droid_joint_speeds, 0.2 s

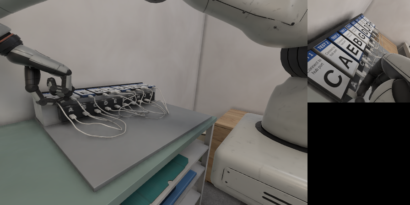R joints -35 62 44 -74 122 86, 682 272 94, -1 -5 -100, -2 -100 5, 0, tips 23 60 154, 26 80 157, 9 63 95, -14 59 84, -31 57 77. Torso joints 507. Base. Camera 123 427 254, 62 -74 -27, -76 -65 5

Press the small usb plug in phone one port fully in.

[-0.01, -0.05, 0.08, 0.03, -0.04, 0.05, 1.00, 0.000, -0.024, 0.010, 0.000, 0.019, 0.004, 0.000, -0.005, 0.010, 0.000, -0.001, 0.013, 0.000, 0.000, 0.000, 0.000, 0.000, 0.000, 0.00]
